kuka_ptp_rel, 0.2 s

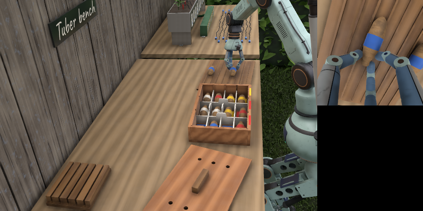R joints 44 26 93 19 64 -54, 358 -298 40, -2 25 -97, 100 -1 -3, 22, tips 0 -25 149, 16 11 148, -10 8 147. Torso joints 156. Base. Camera -30 1434 846, 38 -77 -50, -91 -40 -9

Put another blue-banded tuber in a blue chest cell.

PTP_REL {A1 -0.40, A2 -4.17, A3 0.78, A4 -0.23, A5 2.28, A6 1.06}
GRIP(7.3)
SET_thumb({thumb_x 0.0, thumb_y 1.3, thumb_z -0.8})
SET_index({index_x -1.7, index_y -3.6, index_z -1.5})
